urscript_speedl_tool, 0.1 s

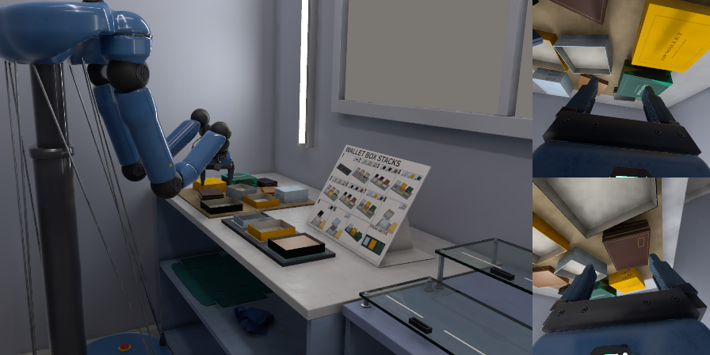R -189 418 1859, -12 90 43, -97 -1 -24, 93. L -165 384 2010, 42 88 23, -48 0 88, 78. Base. Camera 513, 0 21 98, 100 -1 0

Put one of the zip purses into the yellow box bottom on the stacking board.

speedl(in_tool([-0.035, 0.042, 0.074, 0.06, 0.11, -0.05]), a=5) # right
rq_move(1) # right
speedl(in_tool([-0.004, 0.020, -0.001, 0.00, 0.00, 0.00]), a=5) # left
rq_move(44) # left
set_base([0.000, 0.000, 0.00])
